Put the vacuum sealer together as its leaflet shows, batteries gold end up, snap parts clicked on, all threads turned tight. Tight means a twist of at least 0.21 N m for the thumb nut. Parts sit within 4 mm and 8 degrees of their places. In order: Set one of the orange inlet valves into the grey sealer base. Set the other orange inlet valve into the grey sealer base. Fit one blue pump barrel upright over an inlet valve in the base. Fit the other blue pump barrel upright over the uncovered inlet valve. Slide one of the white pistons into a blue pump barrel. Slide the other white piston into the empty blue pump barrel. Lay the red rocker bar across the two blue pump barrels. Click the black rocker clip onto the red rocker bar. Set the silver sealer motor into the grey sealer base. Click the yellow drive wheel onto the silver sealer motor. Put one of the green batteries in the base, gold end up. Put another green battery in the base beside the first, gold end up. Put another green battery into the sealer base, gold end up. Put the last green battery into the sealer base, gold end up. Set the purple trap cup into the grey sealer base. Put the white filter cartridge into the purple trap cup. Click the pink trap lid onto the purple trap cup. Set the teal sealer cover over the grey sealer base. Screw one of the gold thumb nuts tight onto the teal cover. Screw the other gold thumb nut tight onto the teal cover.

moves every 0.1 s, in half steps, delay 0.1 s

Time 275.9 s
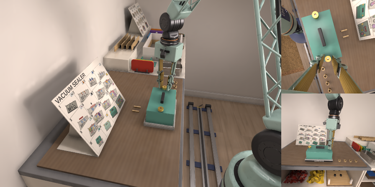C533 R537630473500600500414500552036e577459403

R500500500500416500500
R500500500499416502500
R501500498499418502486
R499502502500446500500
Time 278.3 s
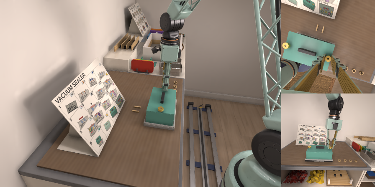C533 R537630473500600500519500598027e577459403

R500500500500586500500
R500500500500586500500
R500500500500584500500
R500500500500584500500
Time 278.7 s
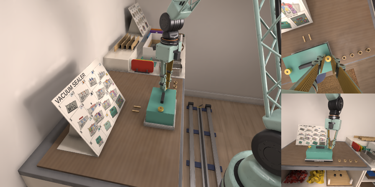C533 R537630473500600500573500569027e577459404

R500500500500586500500
R500500500500586500500
R500500500500584500500
R500500500500584500500
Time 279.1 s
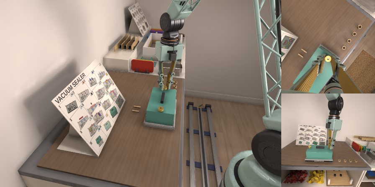C533 R537630473500600500599500513027e577459403

R500500500500586500500
R500500500501586498500
R500500500500584500500
R500500500500584500500
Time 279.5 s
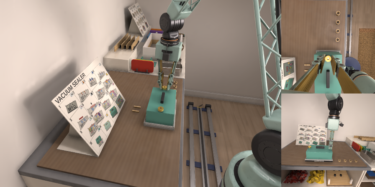C533 R537630473500600500588500453027e577459403

R500500500500584500500
R500500500500584500500
R500500500500586500500
R500500500500586500500
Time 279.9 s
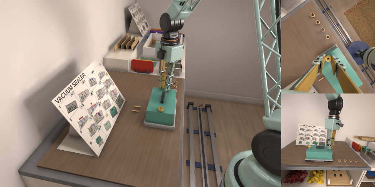C533 R537630473500600500545500411027e577459403

R500500500500584500500
R500500500500584500500
R500500500500586500500
R500500500500586500500
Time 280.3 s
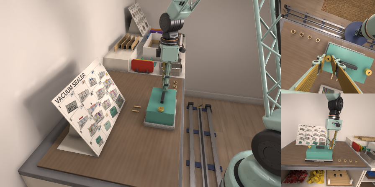C533 R537630473500600500492500400027e577459404

R500500500500584500500
R500500500500584500500
R500500500500578500500
R500500500500548500500
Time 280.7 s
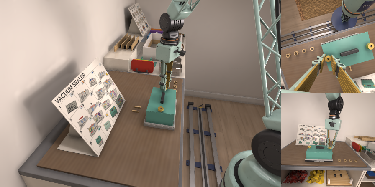C533 R537630473500600500436500423027e577459404

hold
hold
R500500500500500500510
R500500500500500500509
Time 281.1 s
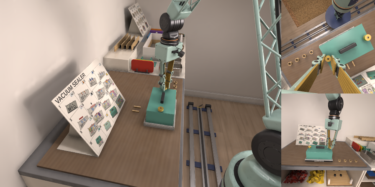C533 R537630473500600500426500433028e577459404

hold
hold
hold
R500500500500478500500
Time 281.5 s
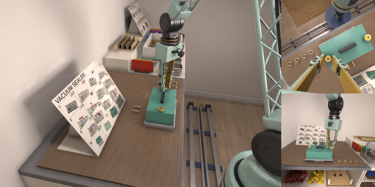C533 R537630473500600500426500433036e577459404

R500500500500444500500
R500500500500422500500
R500500500500416500500
R500500500500414500500
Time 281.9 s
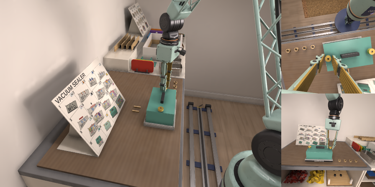C533 R537630473500600500466500406036e577459404

R500500500500414500500
R500500500500416500500
R500500500499416502500
R500500500499416502500
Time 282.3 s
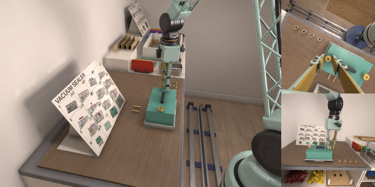C533 R537630473500600500527500404036e577459404

R500500500500416500500
R500500500500414500500
R500500500500414500500
R500500500500416500500
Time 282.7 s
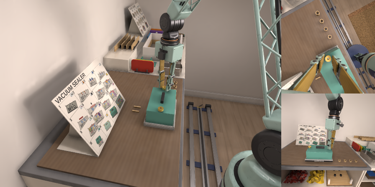C533 R537630473500600500573500432036e577459403

R498500499500416500500
R500500500500416500500
R500500500500416500500
R500500500500416500500
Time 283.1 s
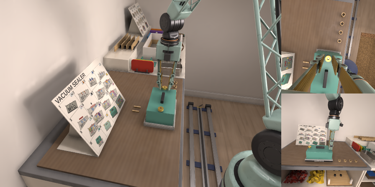C533 R537630473500600500600500495036e577459404

R500500500500414500500
R500500500500414500500
R500500500500416500500
R500500500500416500500
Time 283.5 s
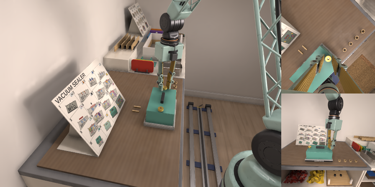C533 R537630473500600500584500554036e577459404

R500500500500416500500
R500500500500416500500
R500500500500414500500
R500500500500414500500
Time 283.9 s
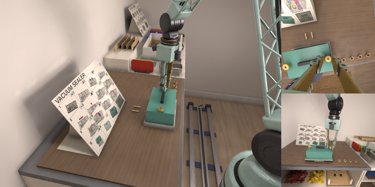C533 R537630473500600500544500590036e577459404

R500500500500416500500
R500500500500416500500
R500500500500416500500
R500500500500416500500
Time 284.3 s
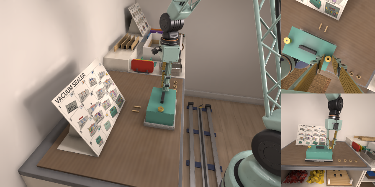C533 R537630473500600500476500597036e577459404

R500500500500416500500
R500500500500414500500
R500500500500414500500
R500500500500416500500
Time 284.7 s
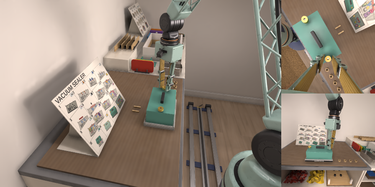C533 R537630473500600500424500565036e577459404

R500500500500416500500
R500500500500416500500
R500498500500416500500
R500498500500416500500
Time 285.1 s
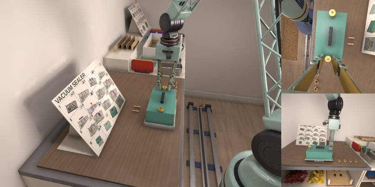C533 R537630473500600500400500509036e577459403

R500500500500416500486
R500502500500442500500
R500500500498476499500
R500500500
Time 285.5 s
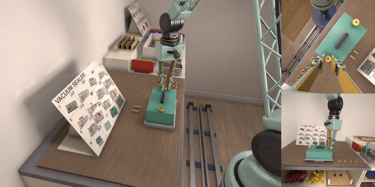C533 R537630473500600500405500468025e577459404

R500500500500504500500
R500500500502530501500
R500500500500562500500
R500500500500580500500
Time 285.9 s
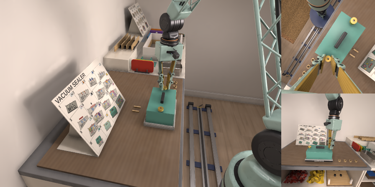C533 R537630473500600500402500482025e577459403

R500500500500584500500
R500500500500584500500
R500500500500584500500
R500500500500586500500
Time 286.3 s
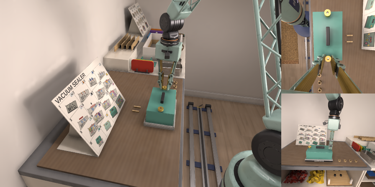C533 R537630473500600500413500548025e577459404

R500500500500586500500
R500500500500584500500
R500500500500584500500
R500500500500584500500
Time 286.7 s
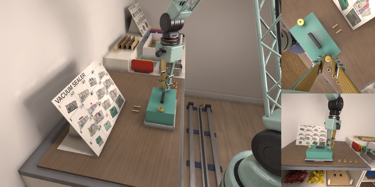C533 R537630473500600500457500590025e577459404

R500500500500586500500
R500500500501586498500
R500500500500584500500
R500500500500584500500
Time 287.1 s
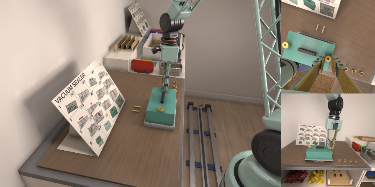C533 R537630473500600500510500599025e577459404

R500500500500586500500
R500500500500586500500
R500500500500584500500
R500500500500584500500
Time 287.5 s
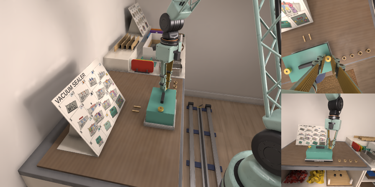C533 R537630473500600500572500570025e577459404

R500500500500584500500
R500500500500586500500
R500500500500586500500
R500500500500584500500
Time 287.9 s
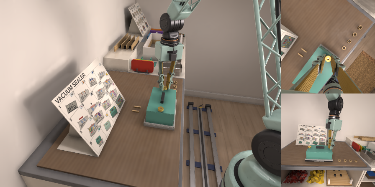C533 R537630473500600500599500515025e577459404

R500500500500584500500
R500500500500584500500
R500500500500586500500
R500500500500586500500
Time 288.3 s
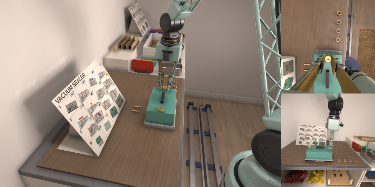C533 R537630473500600500592500462025e577459404

R500500500500584500500
R500500500500584500500
R500500500500584500500
R500500500500586500500
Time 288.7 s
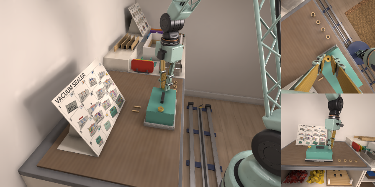C533 R537630473500600500546500411025e577459404

R500500500500586500500
R500500500500584500500
R500500500500584500500
R500500500500584500500
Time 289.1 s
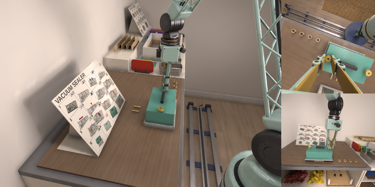C533 R537630473500600500494500400025e577459404

R500500500500586500500
R500500500500586500500
R500500500500580500500
R500500500498550499500
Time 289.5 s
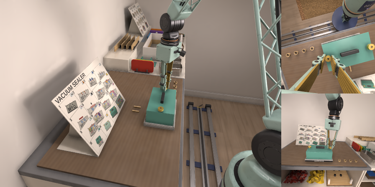C533 R537630473500600500437500422025e577459404

hold
R500500500500502500500
hold
hold
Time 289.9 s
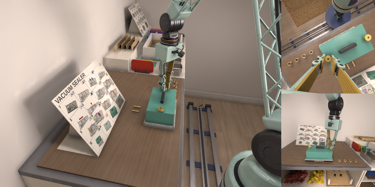C533 R537630473500600500426500433025e577459404

R500500500500500500511
hold
hold
hold
R500500500500494500500
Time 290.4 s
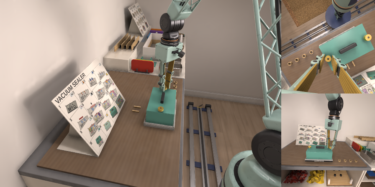C533 R537630473500600500426500433037e577459404

R500500500500466500500
R500500500500434500500
R500500500500418500500
R500500500500414500500
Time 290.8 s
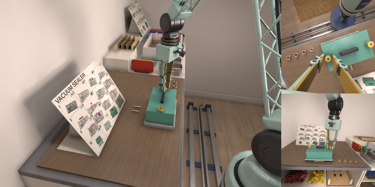C533 R537630473500600500451500413036e577459404

R500500500500414500500
R500500500500416500500
R500500500500416500500
R500500500500416500500
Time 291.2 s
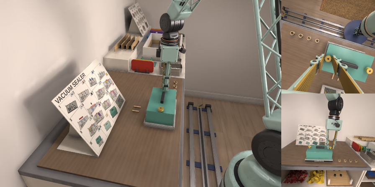C533 R537630473500600500510500401036e577459404

R500500500500414500500
R500500500500414500500
R500500500500416500500
R500500500500416500500
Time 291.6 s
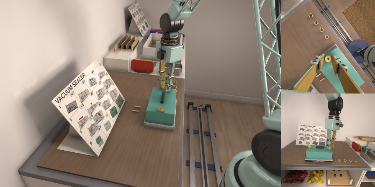C533 R537630473500600500567500426036e577459404

R500500500500416500500
R500500500498416499500
R500500500498416499500
R500500500500414500500
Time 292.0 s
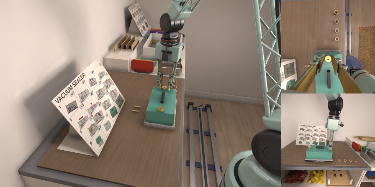C533 R537630473500600500597500478036e577459404

R501500498500414500500
R500500500500416500500
R499500502500416500500
R500500500500416500500
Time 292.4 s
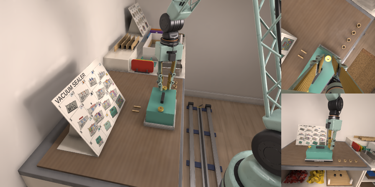C533 R537630473500600500592500539036e577459404

R501500498500416500500
R500500500500416500500
R500498500500414500500
R500500500500414500500
